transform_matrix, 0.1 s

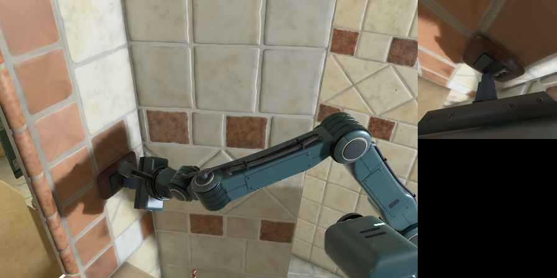R 571 307 1161, 86 -13 -49, 30 -64 71, 0. Camera 72 730 1704, 45 -70 -56, -84 -54 -1
matrix: 0.402 0.303 0.864 0.571 0.757 -0.640 -0.127 0.307 0.515 0.706 -0.487 1.161; gripper: 0.000

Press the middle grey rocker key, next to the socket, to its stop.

matrix: 0.401 0.304 0.864 0.576 0.758 -0.640 -0.126 0.307 0.515 0.706 -0.487 1.161
